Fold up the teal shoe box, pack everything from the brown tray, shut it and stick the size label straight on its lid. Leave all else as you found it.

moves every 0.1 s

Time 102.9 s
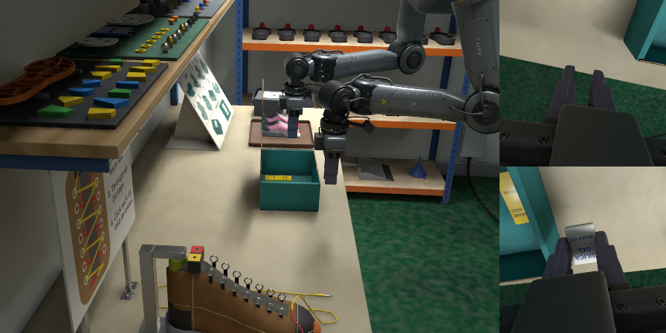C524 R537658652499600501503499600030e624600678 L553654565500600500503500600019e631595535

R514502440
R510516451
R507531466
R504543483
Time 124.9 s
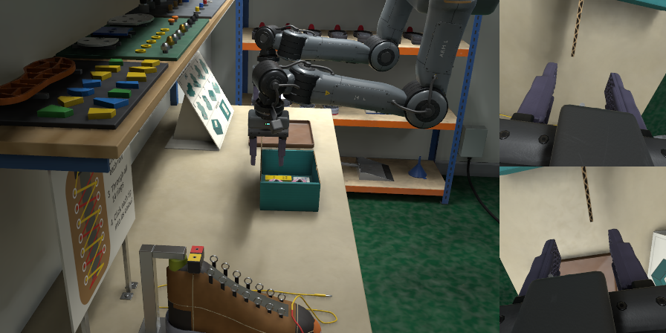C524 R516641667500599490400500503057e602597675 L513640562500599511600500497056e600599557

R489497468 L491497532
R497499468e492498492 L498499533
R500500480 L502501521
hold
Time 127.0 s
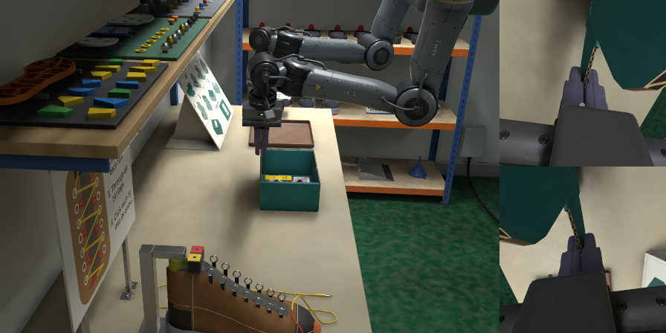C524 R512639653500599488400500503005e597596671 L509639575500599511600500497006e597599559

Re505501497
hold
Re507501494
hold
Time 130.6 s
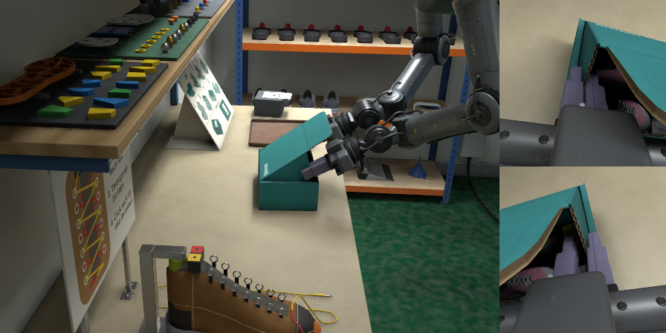C524 R540660638413548504508506600022e646596686 L538660588413549502499495600012e631593529

R500500501500500500540 L500500501500500500540
R500500501500500500534 L499500500500500500540
L499500499500500500534
hold
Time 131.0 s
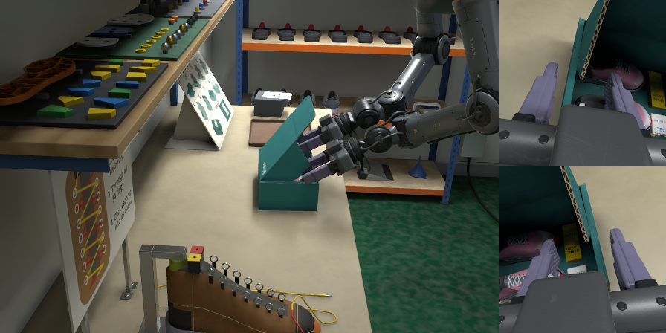C524 R540660638413549504507506600068e646596686 L538660588413549502499495600062e631593529

hold
hold
R509493501 L509493500
R522482501 L522482500
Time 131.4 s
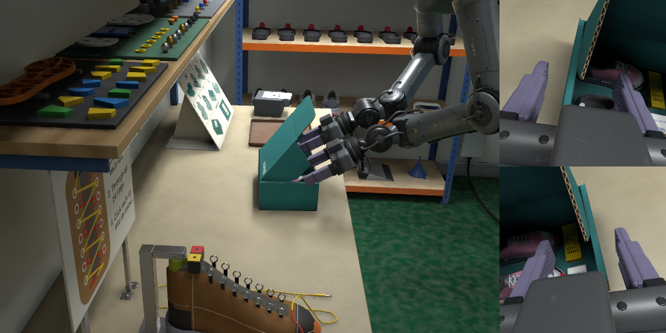C524 R541659638413549504507506600070e647596687 L539659588413549502499495600075e632593529

R524476504501494503500 L525481497496506496500
R513473508502485509500 L513487491491514490500
R500472511502478513500 L499492487488519487500
R496473511502476514500 L495496486487521486500
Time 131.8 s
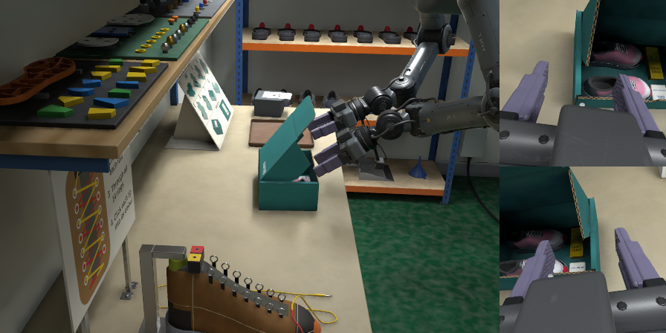C524 R548648641409539487487503599070e652590705 L546653584421560510517505598075e633586514

R497475511502475514500 L495498485487521485500e469481456
R497475511502474514500 L496499484487521485500e465478458
R497476511502475514500 L495498484487521485500
R498477511502475514500 L495498484488521485500
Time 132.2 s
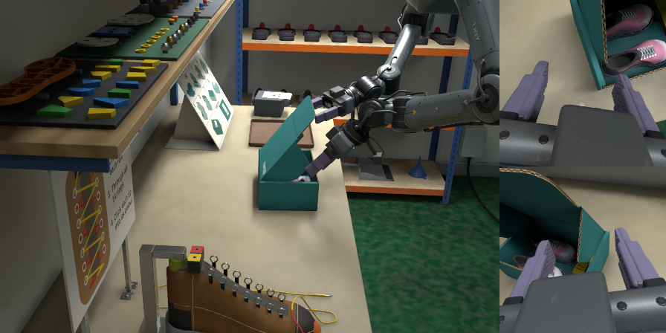C524 R547637646414521454452493587070e643579729 L544652578442579519550517585075e619577496

R498480508502475514500 L494499487489521487500e456475471
R496483506502477513500 L492501492491522489500e454481481
R495486503502477513500 L488504497494523490500e463491494
R494489499503476513500 L486507503497525491500
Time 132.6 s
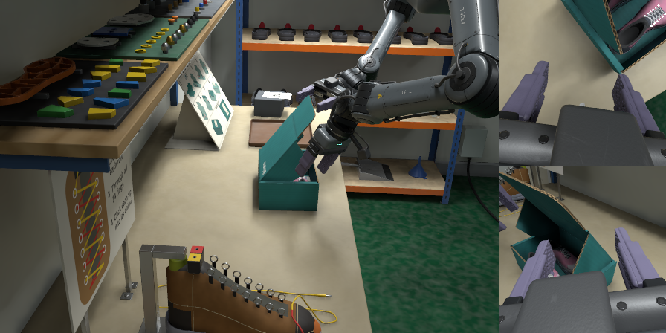C524 R546629649433508426427478564070e632570740 L540652574462590523577517561075e601569489

R493491498503475514500 L484508508499527492500
R493492498502475514500 L483509509500528492500
R494493497502475514500 L482509509500528491500
R494493497503475514500 L482508510500528491500
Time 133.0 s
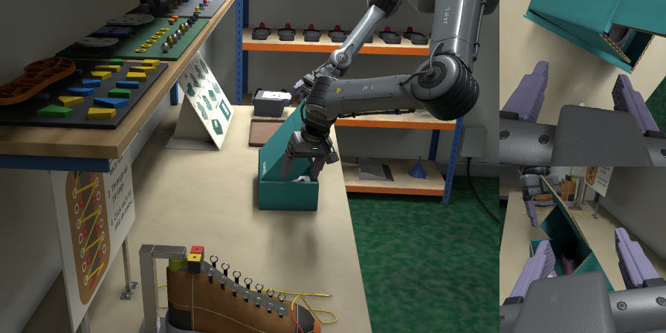C524 R543625648464500407415459533070e617567743 L533656577485593532597508523075e587573495

R493493495503476513500 L484511511500524493500
R494494487502479512500 L490519514500516495500
R496496476502483509500 L496523513500508497500
R498498465 L500520507
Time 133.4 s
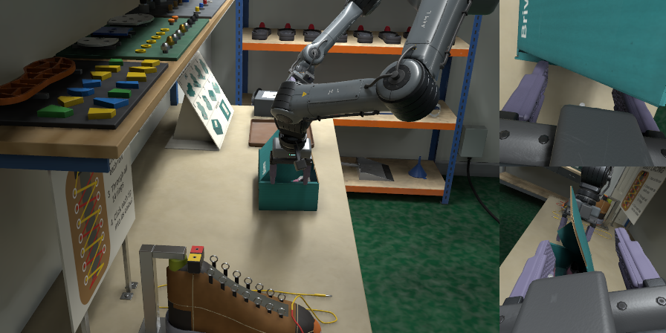C524 R541623642494500400418443505070e599566739 L528664583501594534600500497075e576577506

R499499466 L500513501
R501500481500500500500 L501507499499500500500
R499500497
hold
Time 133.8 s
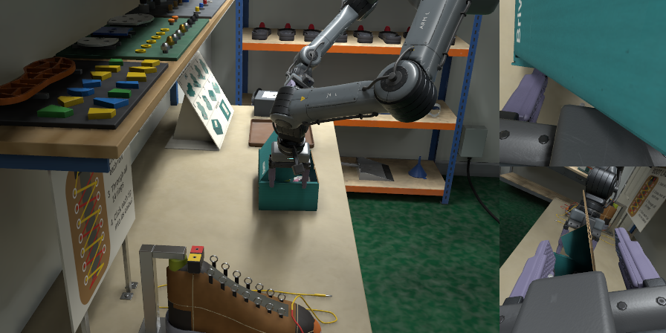C524 R540622633496500400418443503070e596568736 L528666583501594535600500496075e576578507

R500500500
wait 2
R500500501500500500460
R500500501500500500460
R500500500500500500460
hold
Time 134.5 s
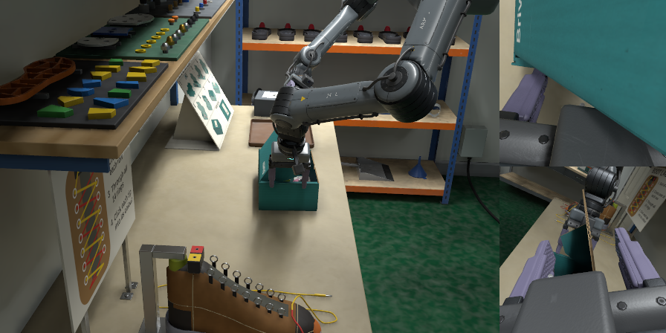C524 R540623633496500400418443503069e596568736 L528666583501594535600501496075e576578507

hold
R501499501500500500460
R501499501500500500460
R500500501500500500467
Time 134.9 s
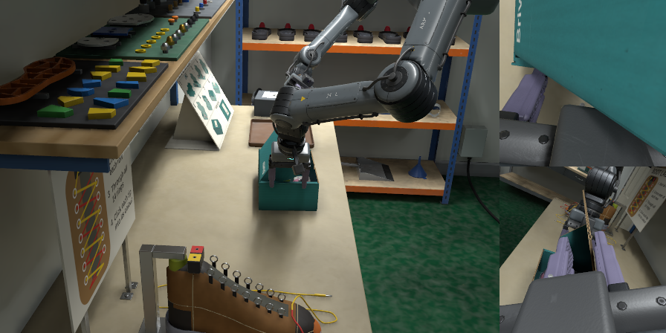C524 R540622633496500400418443503028e596568736 L528666583501594535600501496075e576578507

hold
hold
hold
R501500500500500500500
R502502500500500504500
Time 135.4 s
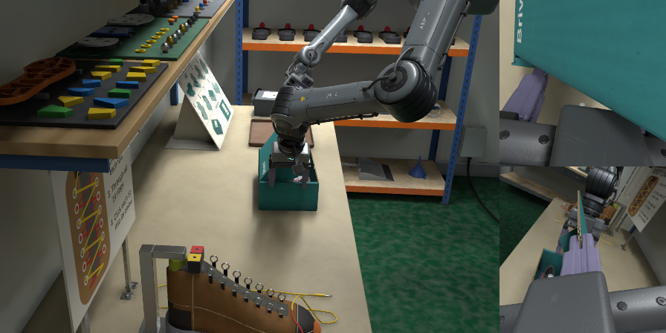C524 R540622633496500400418443503002e596568736 L528666583501594535600501496075e576578507

R506505500500500512500
R510509500500500521500
R513513500501500531500 L502506500
R513517500501500538500e495499499
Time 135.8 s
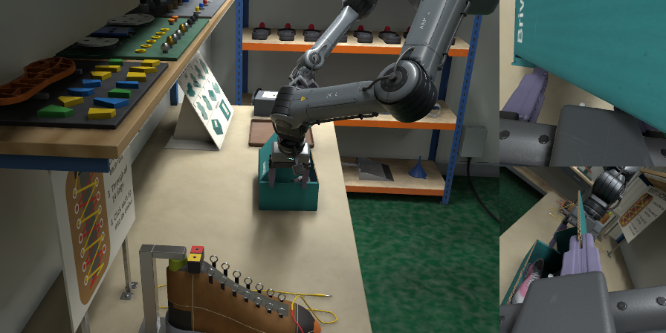C524 R544626633497500400439420502002e596568736 L528666583501594535600501496075e576578507

R511520500501500541500
R508521499501501542500
R505522499501501543500
R502523499502501542500
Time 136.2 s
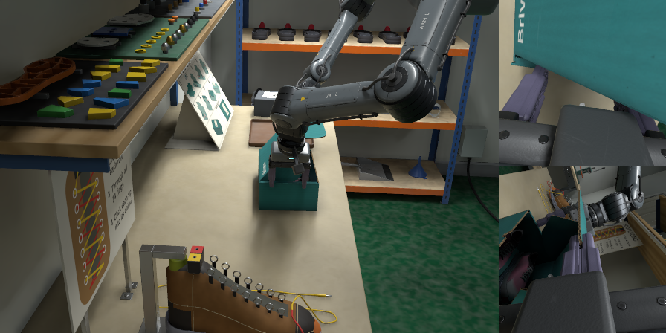C524 R548635633497499400498400501002e593570733 L528666583501594535600501496075e575578507

R500523500502501542500
R497521500502501541500
R494519500502501538500
R494515500502500530500
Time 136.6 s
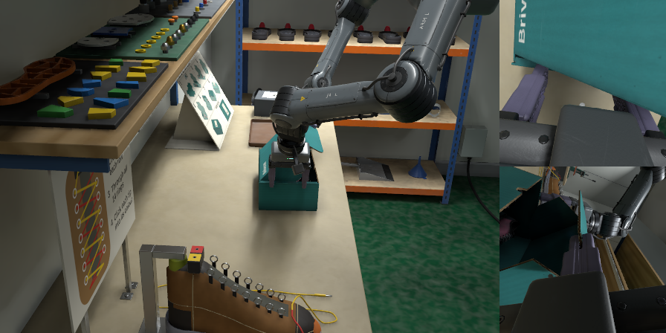C524 R547644633497499400556417499002e589573727 L528666583501594535600501496075e575578507

R497508500501500516500
R500502500501501501500
R502496500501501489500
R503494500501500486500
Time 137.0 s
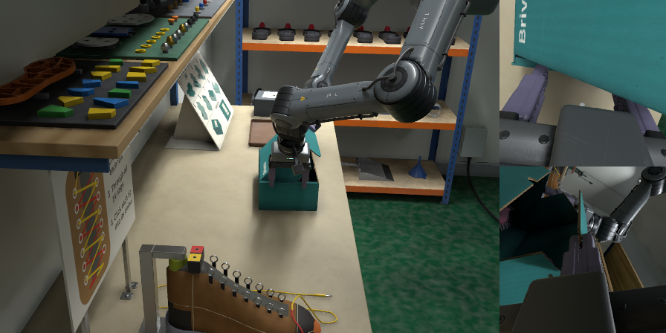C524 R547645633497499400561421499002e588574726 L528666583501594535600501496075e575578507

R502497500500500492500
hold
hold
R500500500501500500514
